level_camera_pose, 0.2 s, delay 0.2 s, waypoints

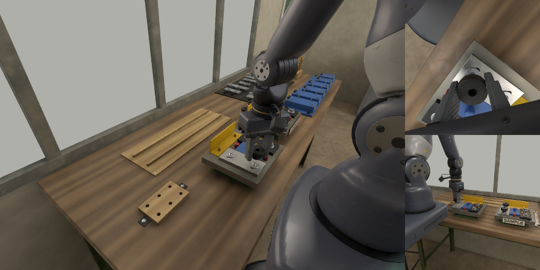R 151 336 433, 0 100 0, -95 0 -30, 37. Base. Camera 438, 1 54 84, 100 -2 0
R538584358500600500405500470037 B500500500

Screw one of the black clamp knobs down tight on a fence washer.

R538585358500600500405500470000
